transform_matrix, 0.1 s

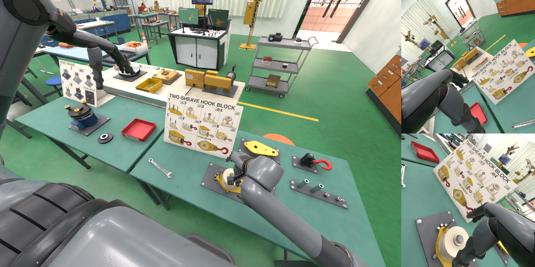R 427 10 913, 0 1 -100, 86 51 1, 94, tips 17 -8 123, 29 102 125, 6 102 125, -13 40 66. L 405 451 1246, 0 0 -100, -100 0 0, 96, tips 17 13 122, 29 -106 123, 6 -107 125, -18 -107 121. Base. Camera 123 32 1437, 62 27 -73, 40 -92 0
right matrix: -0.510 0.860 0.002 0.427 0.860 0.510 0.014 0.010 0.011 0.009 -1.000 0.913; gripper: 0.094; thumb: 0.017 -0.008 0.123; index: 0.029 0.102 0.125; middle: 0.006 0.102 0.125; ring: -0.013 0.040 0.066
left matrix: 0.000 -1.000 0.000 0.405 -1.000 0.000 0.000 0.451 0.000 0.000 -1.000 1.246; gripper: 0.096; thumb: 0.017 0.013 0.122; index: 0.029 -0.106 0.123; middle: 0.006 -0.107 0.125; ring: -0.018 -0.107 0.121
base: 0.000 0.000 0.000

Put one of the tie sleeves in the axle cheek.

right matrix: -0.485 0.874 0.002 0.438 0.874 0.485 0.012 -0.019 0.010 0.008 -1.000 0.911; gripper: 0.071; thumb: 0.017 0.005 0.123; index: 0.028 0.091 0.125; middle: 0.006 0.090 0.125
